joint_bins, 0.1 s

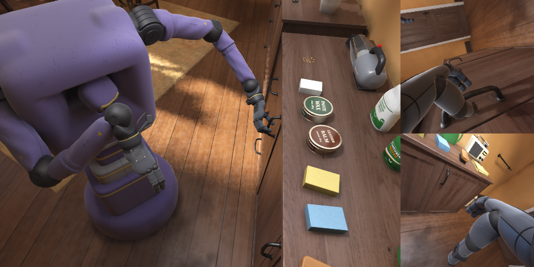R joints 54 -3 -57 105 6 -113 59, 474 42 447, -1 0 -100, 100 0 -1, 83, tips 17 -11 104, 26 92 107, 7 92 107. L joints -12 71 -18 72 19 31 -25, 431 609 260, 77 38 -51, -45 89 -1, 37, tips 17 -14 105, 26 -67 106, 7 -67 106. Torso joints 290. Camera 890 -48 1111, -54 35 -77, 55 83 -1

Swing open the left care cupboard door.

128 128 128 128 128 128 128 255 128 128 128 128 128 128 128 128 128 130 127 128 126 124 128 131 92 128 127 128 128 130 128 128 130 128 128
